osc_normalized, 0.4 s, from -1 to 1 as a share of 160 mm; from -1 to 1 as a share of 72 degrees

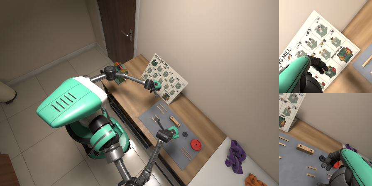R 373 -427 253, 0 0 -100, 97 -26 0, 35, tips 15 22 124, 24 71 126, 7 72 125, -10 40 66, -21 39 60. L 559 -95 188, 2 14 -99, -99 17 1, 60, tips 15 -9 125, 24 -85 126, 6 -84 126, -10 -40 66, -21 -39 59. Base. Camera 45 -388 1187, 35 31 -88, 77 -64 7

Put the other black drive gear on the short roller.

[0.000, 0.000, 0.000, 0.000, 0.000, 0.000, 0.28, 0.000, 0.000, 0.000, 0.000, 0.000, 0.000, 0.000, 0.000, 0.000, 0.000, 0.000, 0.000, 0.000, 0.000, 0.000, -0.001, 0.000, -0.486, 0.022, -0.005, -0.005, -0.26, 0.000, 0.000, 0.000, 0.000, 0.000, 0.000, 0.000, 0.000, 0.000, 0.000, 0.000, 0.000, 0.000, 0.000, 0.000, 0.000, 0.000, 0.000]
